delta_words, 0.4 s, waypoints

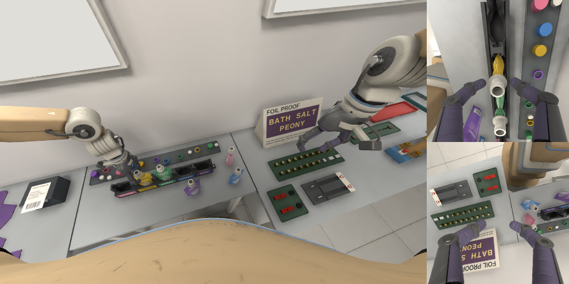R 286 343 219, 0 100 0, -100 0 0, 40, tips 0 -28 146, 0 28 147. L -323 585 237, 3 100 -2, -27 2 96, 40, tips 0 29 146, 0 -28 147. Base. Head 0 55. Camera 719, 0 82 57, 100 0 0

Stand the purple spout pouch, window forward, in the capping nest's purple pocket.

R right 0 open 1t500500500i500500500 L right 62 up 47 away 5 ccw 6 tipleft 1 open 1t500500500i500499500 B500500500 E500500
